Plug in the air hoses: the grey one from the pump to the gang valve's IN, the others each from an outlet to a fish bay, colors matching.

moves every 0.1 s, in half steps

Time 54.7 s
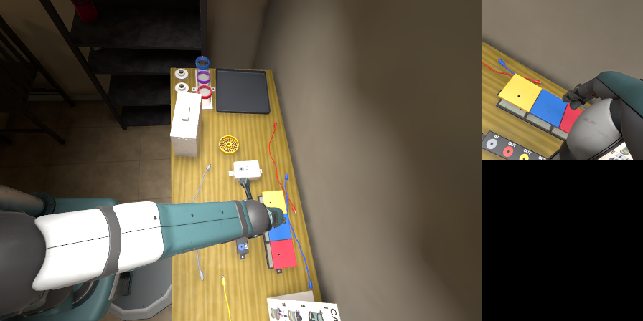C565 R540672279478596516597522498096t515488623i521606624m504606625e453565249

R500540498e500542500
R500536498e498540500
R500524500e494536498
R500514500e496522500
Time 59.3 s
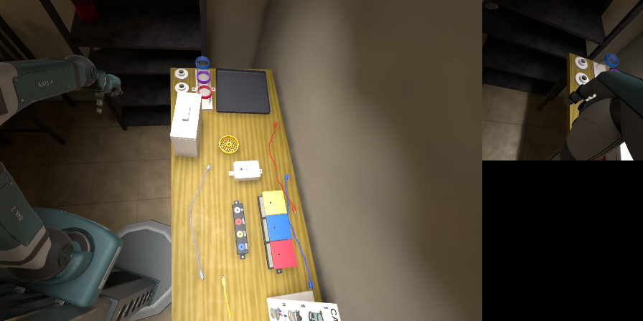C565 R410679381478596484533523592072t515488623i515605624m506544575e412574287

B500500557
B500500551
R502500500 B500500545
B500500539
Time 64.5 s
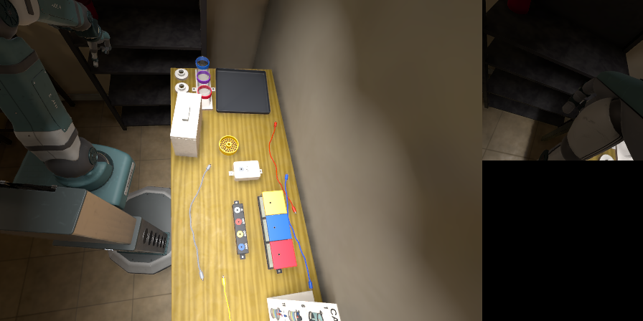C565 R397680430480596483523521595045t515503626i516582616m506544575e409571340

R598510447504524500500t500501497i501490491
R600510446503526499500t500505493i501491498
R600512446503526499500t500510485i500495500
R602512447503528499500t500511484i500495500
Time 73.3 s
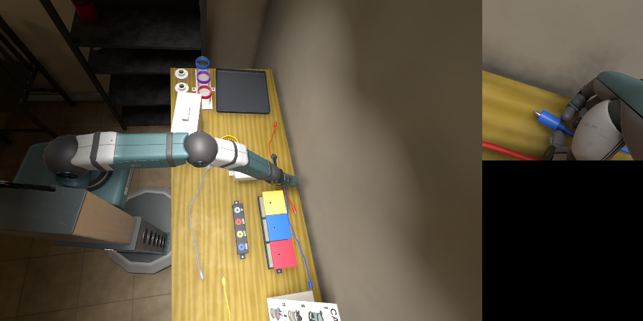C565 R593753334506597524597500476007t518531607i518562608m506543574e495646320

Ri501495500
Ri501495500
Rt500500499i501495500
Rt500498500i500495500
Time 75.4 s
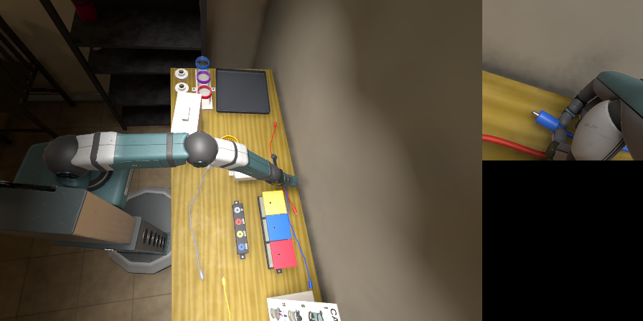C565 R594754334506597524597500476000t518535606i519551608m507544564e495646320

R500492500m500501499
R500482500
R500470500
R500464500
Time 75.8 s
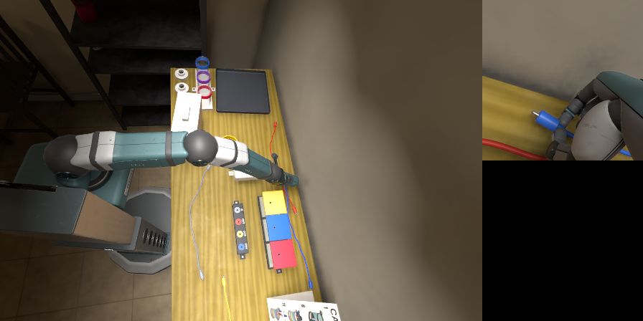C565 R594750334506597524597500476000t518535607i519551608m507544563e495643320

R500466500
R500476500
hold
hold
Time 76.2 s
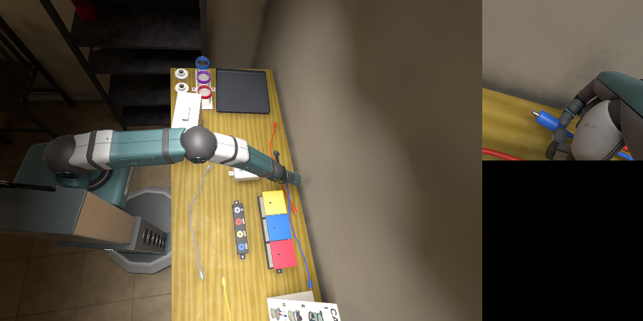C565 R594745334506597524597500476000t518535607i519551608m507544563e494638320

hold
R500488500
R500474500
R497458501500498500500
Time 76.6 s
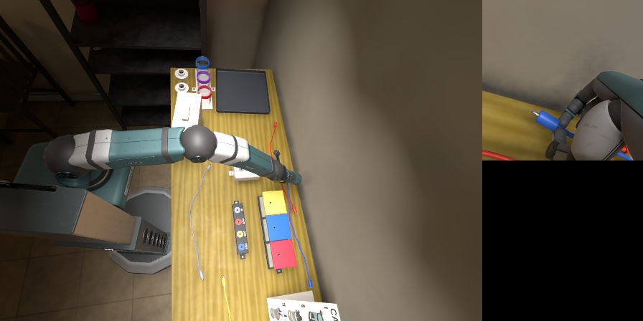C565 R594742334506597524597500476000t518535607i519551608m507544563e494636320

R494450504498496499500
R489442510496492498500
R480438515492488499500
R465440524488480497500
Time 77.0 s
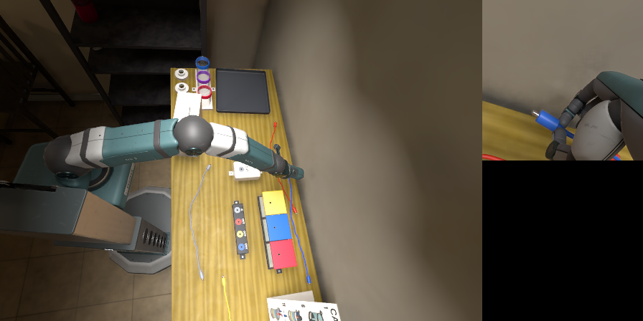C565 R591731336506598521598498481000t518535607i519551608m507544563e491625321

R456446531483474495500
R452454536481470494500t501510495m500501499
R450460539480468496500t501511494i502489493
R450462539480468496500i502490494
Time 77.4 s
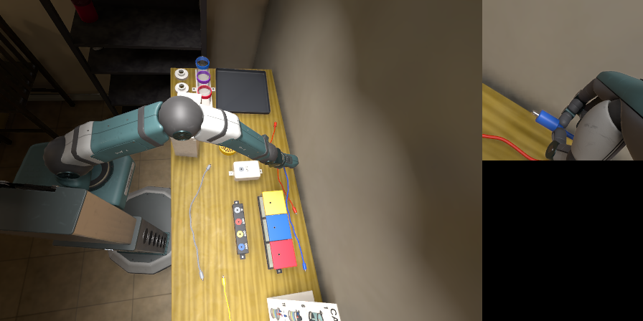C565 R581720342507599509600492503000t518535607i519551608m507545563e484611324

R449462537481470494500i502489493
R449462537482470492500
R448462538482470492500t501510495i502490494
R450464539481470494500t501512494i502489493
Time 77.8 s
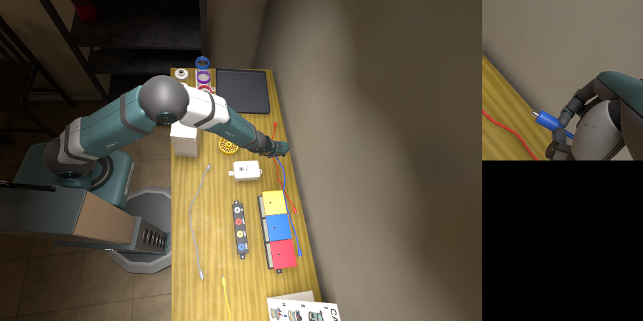C565 R571712349513599497596488527000t518535607i520551608m507545562e476600327

R451464537481470494500t501511494
R451462537482470492500t501512494
R451460537482470492500t501510495i502490494
R451460537480468491500t501509496i502491495
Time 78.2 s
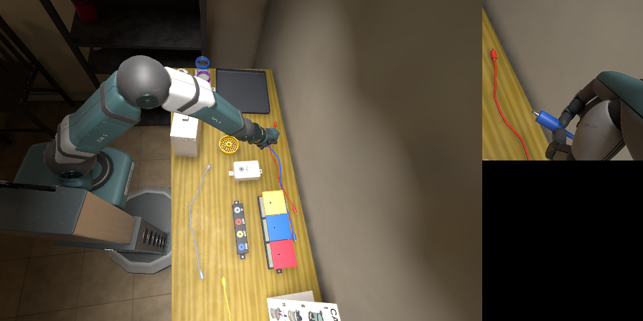C565 R560704356521597487586488549000t518535607i519551608m507545562e468591330

R451458537480468491500t501510495i502490494
R452456536482470490500
R452454536482470490500
R452452536482470490500t501509495i502491494
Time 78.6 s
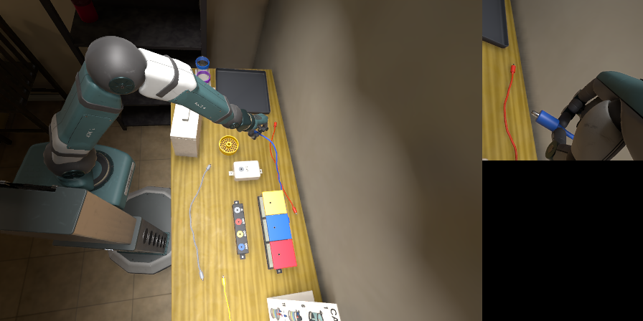C565 R550694364533592479571490569000t518534607i519551608m507545562e457584331

R452450536482470490500
R449448537482470490500
R450446535483470488500t501510495i502490494
R452442534483470488500
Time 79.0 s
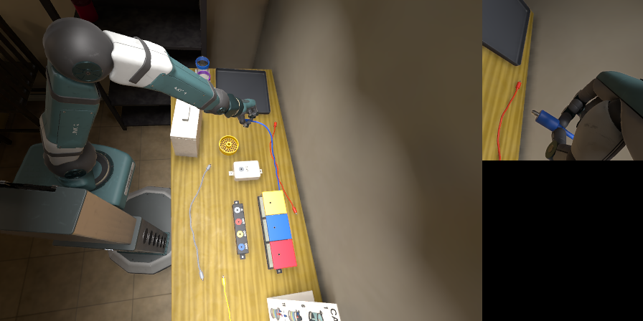C565 R540683371545586476554495584000t518534607i519551608m507545562e445577330

R453440536483470488500t501509495i502491494
R452440536483470488500t501511494i502490493
R452440534484470486500t501510495i502490494
R452440534484470486500t501509495i502491494
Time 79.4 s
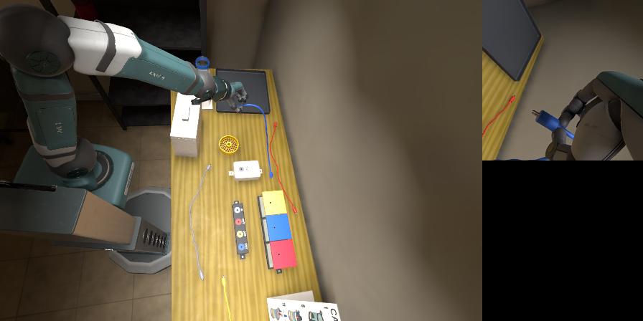C565 R531669378559578477533502594000t518534607i519551608m507545562e433571327

R452440534484470486500
R452442534484470486500t501510495i502490494
R452440534485470485500
R452440534485470485500t501509495i502491494
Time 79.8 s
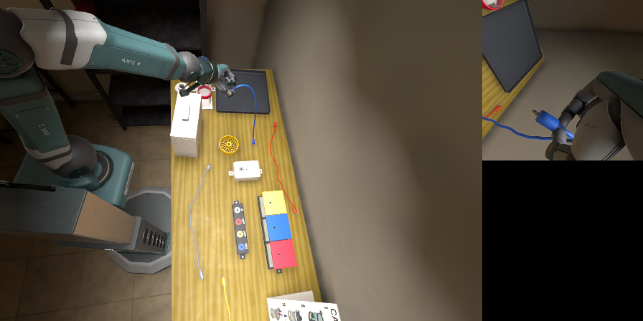C565 R521656385572568483512512599000t518534607i519551608m507545562e421568322

R452442534485470485500
R452442534485470485500t501510495i502490494
R453442532488472484500t501509495i502491494
R457448529489474484500
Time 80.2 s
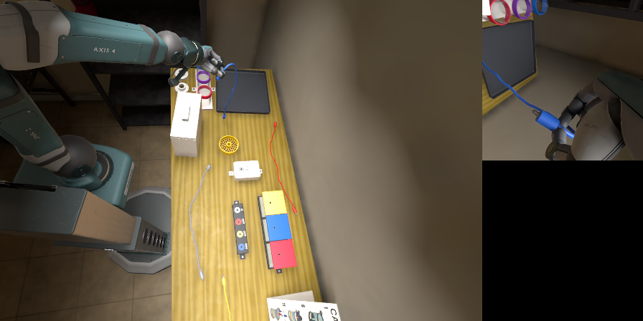C565 R511643392582557493493522597000t518534607i519551608m507545562e412567316

R463456525490478487500
R476468520493484490500
R486480511495490496500
R493492506
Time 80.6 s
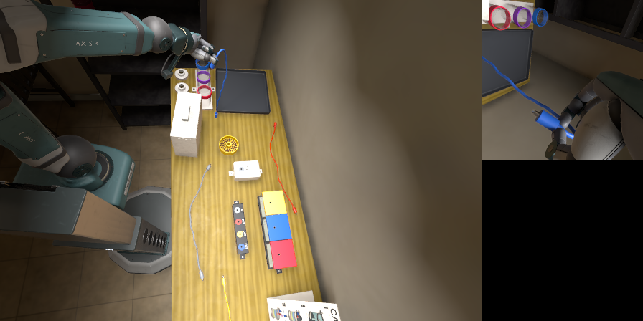C565 R506635396586550501482529594000t518534607i519551608m507545562e408567312

R497498503500498500500
hold
hold
hold
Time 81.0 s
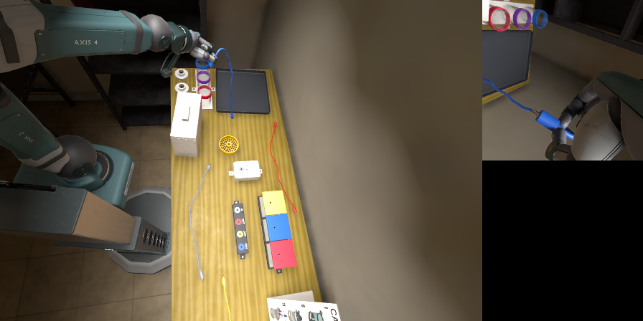C565 R505635397586550501482529594000t518534607i519551608m507545562e408567312

R500500500500500500500
B497500500
B490500500
B480500500
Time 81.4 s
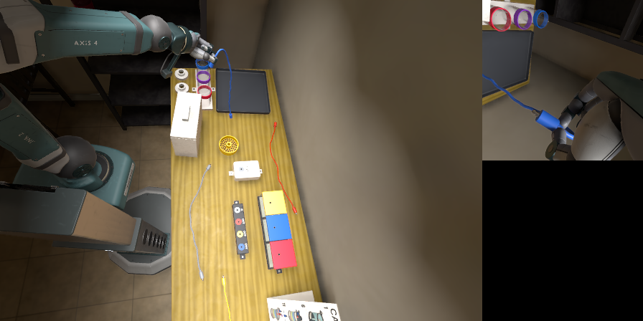C565 R505635396586550501482529594000t518534607i519551608m507545562e408567310

B471500500
B463500500
B456500500
B450500500
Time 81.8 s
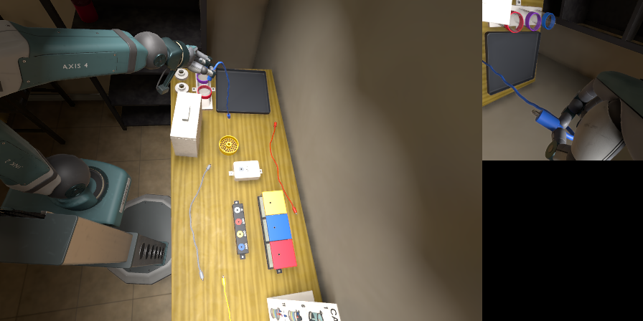C565 R504635380586550501482529594000t518534607i519551608m507545562e407567295

B444500499
B438500499
B434500499
B432500500
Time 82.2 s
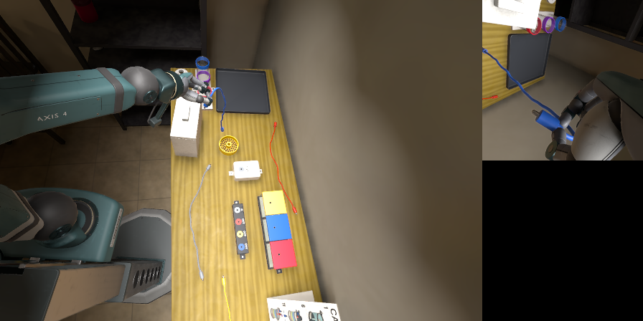C565 R502635354586550501482529594000t518534607i519551608m507545562e405567269

B430500500
B429500500
B429500500
B431500500
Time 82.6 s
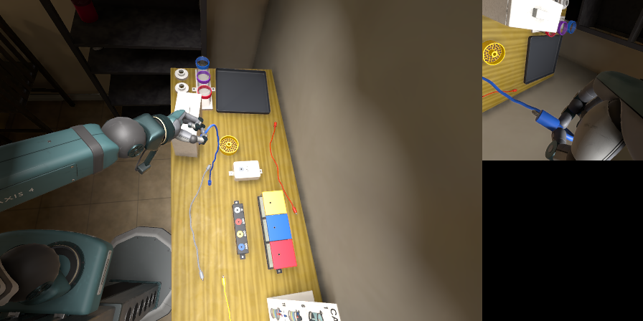C565 R500635324586550501482529594000t518534607i519551608m507545562e403567239

B434500499
B438500499
B442500499
B448500500
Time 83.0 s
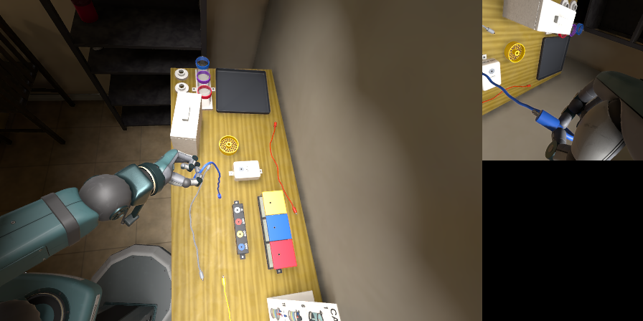C565 R498635296587550501482529594000t518534607i519551608m507545562e400567212

B454500500
B462500500
R501502503 B470500500
B479500500
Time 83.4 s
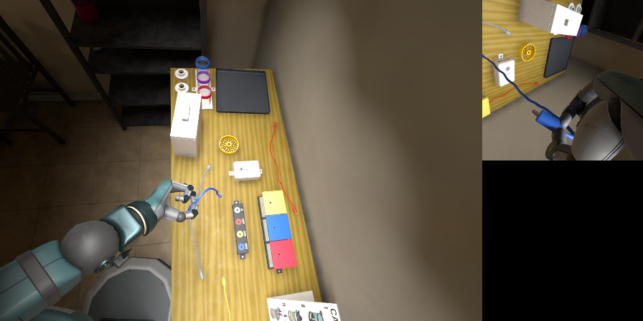C565 R497635279587550501482529594000t518534607i519551608m507545562e399567195

B488500500
hold
hold
hold
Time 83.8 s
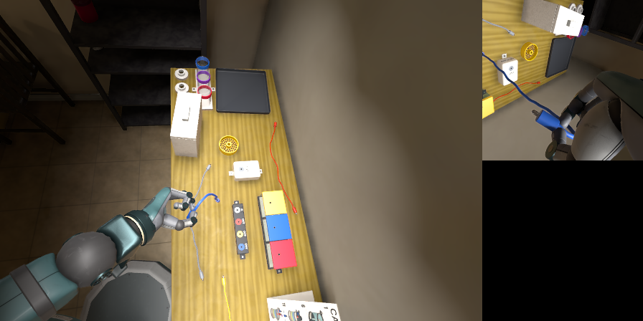C565 R496635276587550501482529594000t518534607i519551608m507545562e399567192

hold
hold
hold
hold
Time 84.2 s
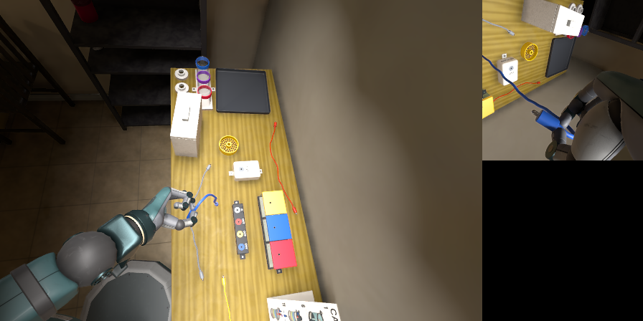C565 R497635276587550501482529594000t518534607i519551608m507545562e399567192

hold
R500502500
R501510503
R504522506
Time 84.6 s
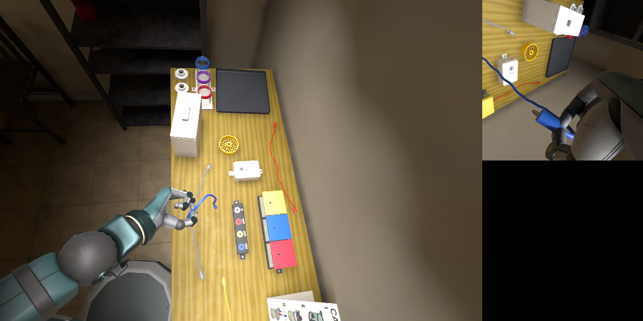C565 R497636277586550501482529594000t518534607i519551608m507545562e399567192

R504542506501500498500
R504558506503500497500
R503568503503500497500
R501570503503500497500
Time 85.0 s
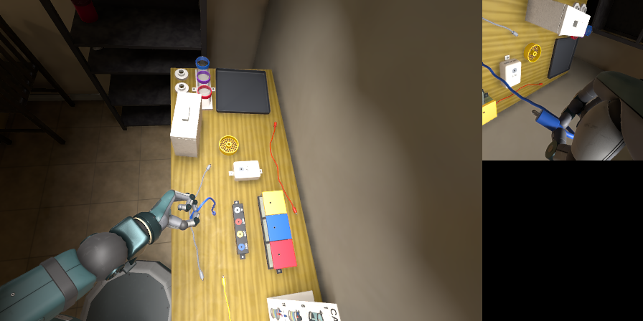C565 R498647278587549502483528595000t518534607i519551608m507545562e404567197

R499570497
R500568489501502498500
R502564470497506503500
R505558452492508509500
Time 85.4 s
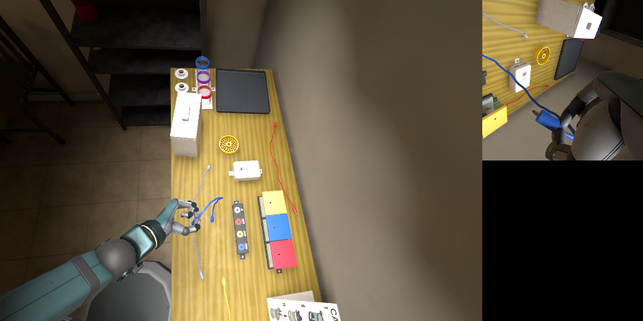C565 R498662275587549500484528595000t518534607i519551608m507545562e410568202

R508548436488512512500
R510542426487516516500
R516542428488518517500t501510495
R524548434491518516500t501512494i502489493
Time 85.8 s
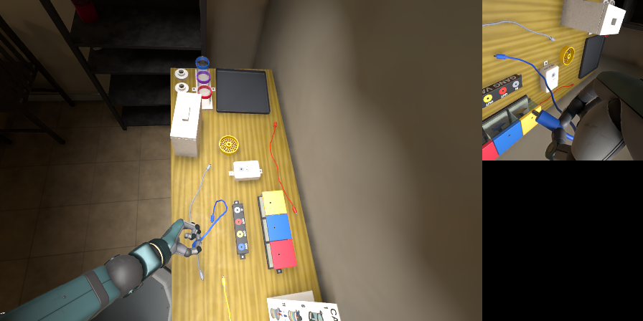C565 R500672260581557487491534594000t518534607i519551608m507545562e412568202

R536560446494518513500t501514493i503487492
R549570458498520510500t501515491i503486490
R559576475504520506500t501514492i502487491
R565578491508518501500t501516491i503486490
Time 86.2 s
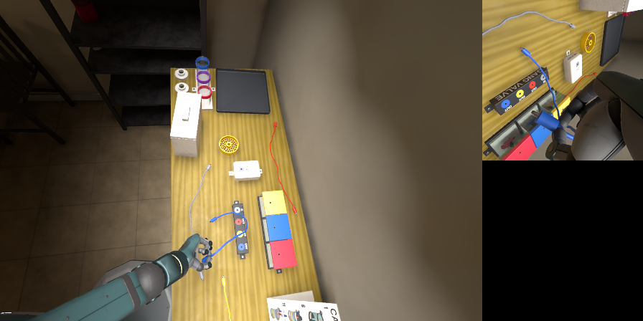C565 R509687251573563475502535594000t518535607i519550608m507545562e426572209

R567578501512516498500t502517490i503485488
R569578508512516497500t502519489i503483487
R567578512512514497500i504483487
R566576513512514497500
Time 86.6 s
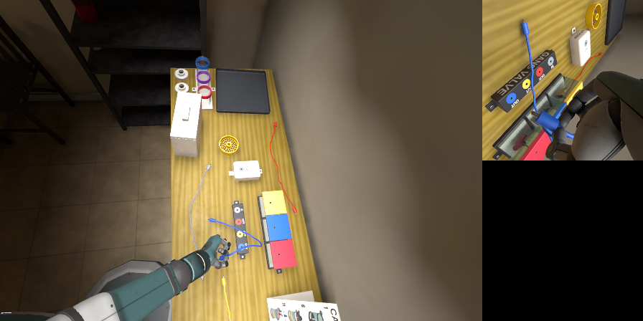C565 R523704252571565472513527595000t518535606i520550608m507545562e445584218

R560568513510512498500
R550558511510510498500
R534542508508506497500
R521524507505504498500
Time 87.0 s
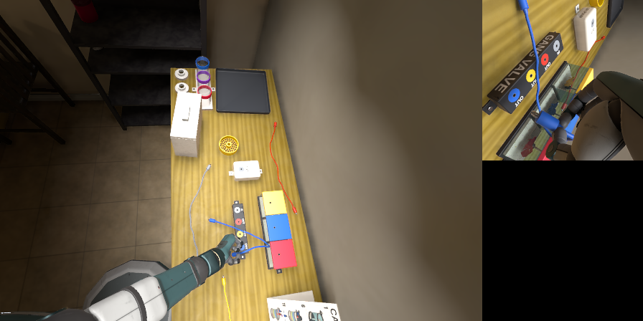C565 R534717253569566471521521596000t518535606i519550608m507545562e458596223

R509510504t502517490i504485489
R504502502501500498500t502513493i503488492
Rt501509496i502491495
hold
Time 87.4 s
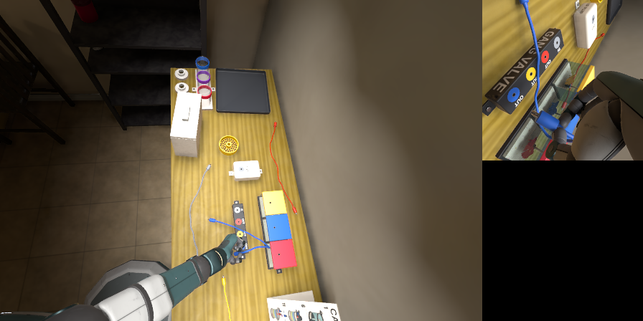C565 R535719254569566471522519596000t518535607i519550608m507545562e459597223

hold
R501502503502498496500t501510495i502491494
R502504505501498492500
R507508509503496484500
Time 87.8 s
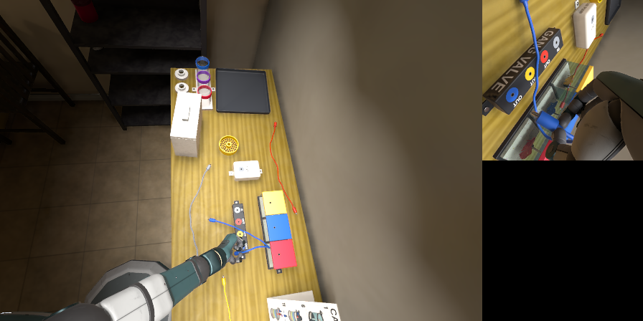C565 R536719254572564472521518596000t518534607i519550608m507545562e460598224

R510512513504494476500
R511514516507492468500
R513516516507492464500t501511494i502490493
R514520517507492464500
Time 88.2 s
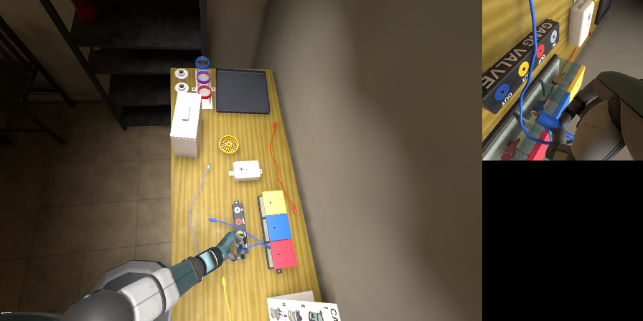C565 R539721258585548478519509598000t518534607i519550608m507545562e464606227

R514522517507494464500t501513493i502489492
R511528516507496468500t501511495i502490494
R504532511506496476500t501512493i502489492
R500532504505498485500t501512494i502489493
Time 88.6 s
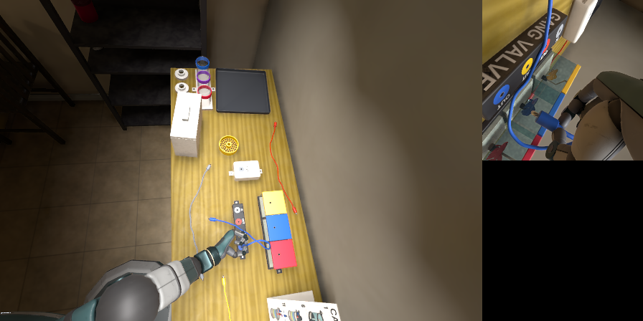C565 R542726261594529483517501599000t518534607i519550608m507545562e471621231

R498528499t501510495i502491494
R498518499
R500506500501500498500
hold
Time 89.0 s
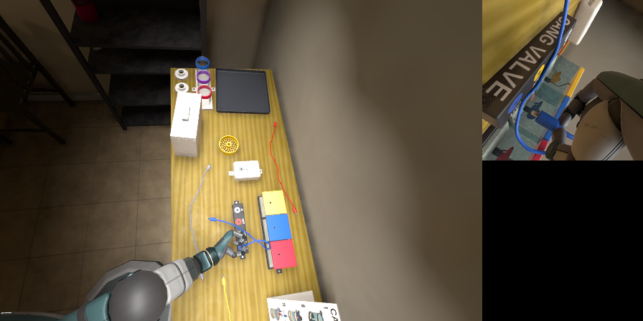C565 R541730261595526484517499599000t518534607i519550608m507545562e472626232

hold
R500508500501500498500
R498516499502500496500
R498520499502500496500
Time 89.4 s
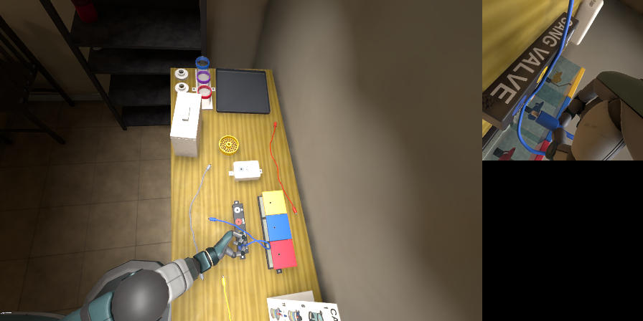C565 R541732261596524484517498599000t518534607i519550608m507545562e473628233

R498518499502500496500
R498516499
R500512500
R500508500
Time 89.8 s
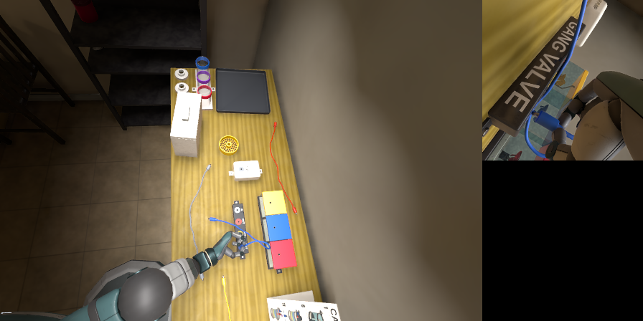C565 R541735261596523484517497598000t518534607i519550608m507545562e474633233

R500506500
Ri502490494
R499504502t501512493i502489492
Rt502514492i503487491
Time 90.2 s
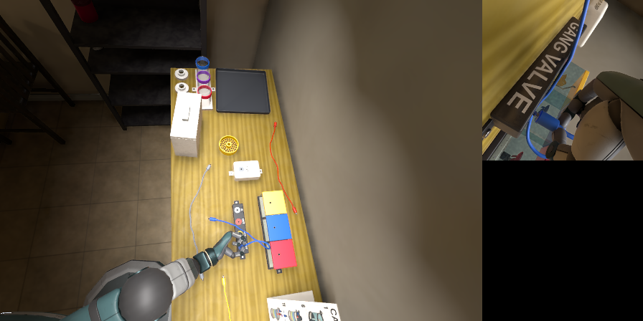C565 R541735261596523484517497599000t517535607i520550608m507545562e474633233

Rt502516491i503486489
Rt502518490i503484488
R498504499497500501500t503519489i504483487
R496506498497500503500
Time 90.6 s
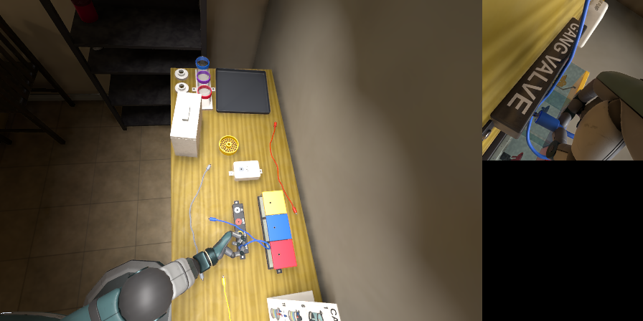C565 R541736261596523484517497599000t517535606i519550608m507545562e474633233

R494508498498500506500
R495510496497500507500
R495514496
R496516498
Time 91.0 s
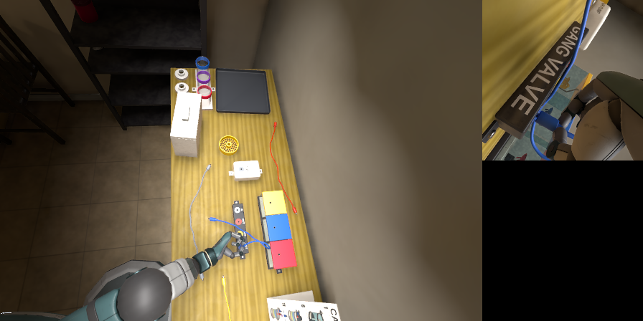C565 R540737260595526484517499599000t517535606i519550608m507545562e474632233

R498514499499500502500
R498516499
R498518499
hold
hold
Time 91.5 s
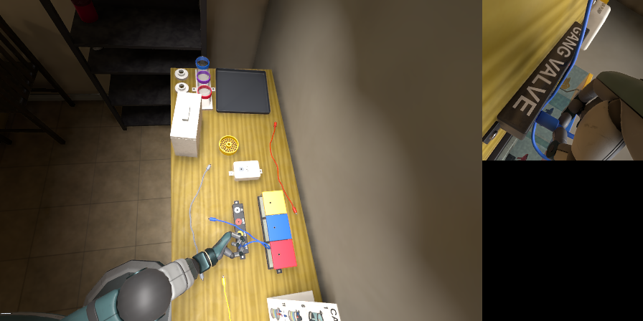C565 R540737260595526484517499599000t517535606i519550608m507545562e474633233

R498514499
R498510499
R498506499
R498500499
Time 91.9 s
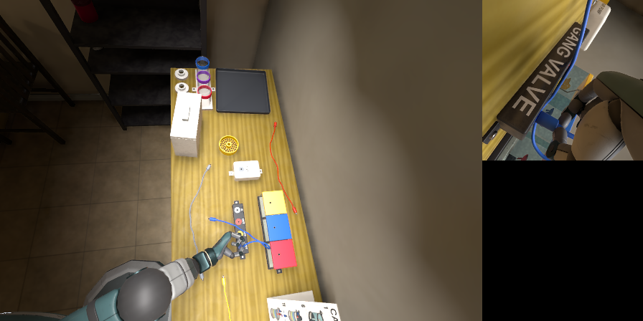C565 R540737260595526484517500599000t517535606i519550608m507545562e474632233

R498496499
R499494497
R499494497
hold
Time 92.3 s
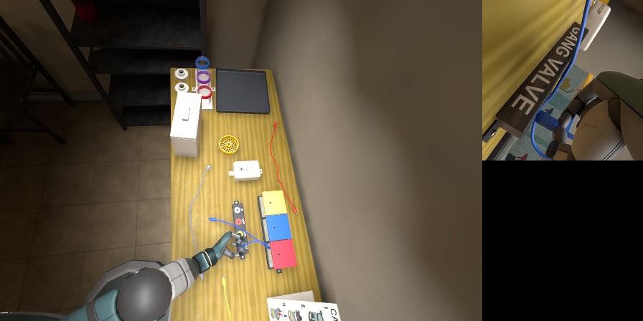C565 R540736260595527484517500599000t517535606i519550608m507545562e474631233

hold
hold
R498500499
hold
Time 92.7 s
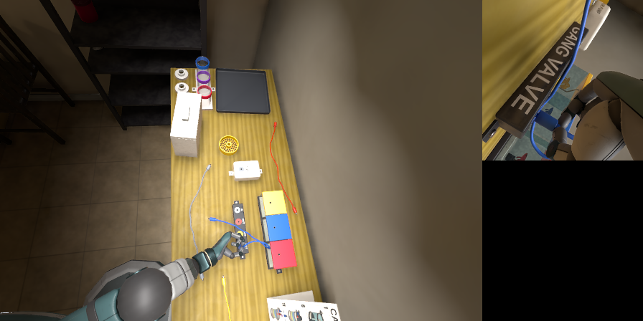C565 R540736260595526484517500599000t517535606i519550608m507545562e474631233

hold
hold
R500500500500500500500
hold
hold
